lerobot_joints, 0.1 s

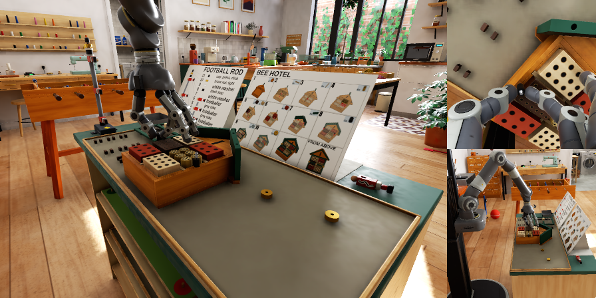R joints -27 37 2 110 -17 39 84, 514 237 116, 3 -4 -100, 52 -85 5, 10, tips 0 -19 175, 30 94 176, 0 15 178, -30 94 176. Torso joints 767. Camera 186 -328 309, 67 65 -36, 69 -72 0
{"j1.pos": -27.5, "j2.pos": 36.8, "j3.pos": 2.0, "j4.pos": 110.0, "j5.pos": -17.3, "j6.pos": 38.7, "j7.pos": 83.5, "grip.pos": 7, "thumb_x.pos": 0.0, "thumb_y.pos": -18.5, "thumb_z.pos": 175.2, "index_x.pos": 30.3, "index_y.pos": 94.4, "index_z.pos": 176.0, "middle_x.pos": 0.0, "middle_y.pos": 15.1, "middle_z.pos": 177.7, "ring_x.pos": -30.3, "ring_y.pos": 94.2, "ring_z.pos": 176.4, "t1.pos": 767.3}

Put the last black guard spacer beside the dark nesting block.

{"j1.pos": -27.4, "j2.pos": 36.7, "j3.pos": 2.0, "j4.pos": 110.0, "j5.pos": -17.3, "j6.pos": 38.7, "j7.pos": 83.5, "grip.pos": 9, "thumb_x.pos": 0.0, "thumb_y.pos": -20.9, "thumb_z.pos": 175.2, "index_x.pos": 30.3, "index_y.pos": 94.0, "index_z.pos": 175.8, "middle_x.pos": 0.0, "middle_y.pos": 15.6, "middle_z.pos": 177.5, "ring_x.pos": -30.3, "ring_y.pos": 94.1, "ring_z.pos": 176.4, "t1.pos": 767.3}
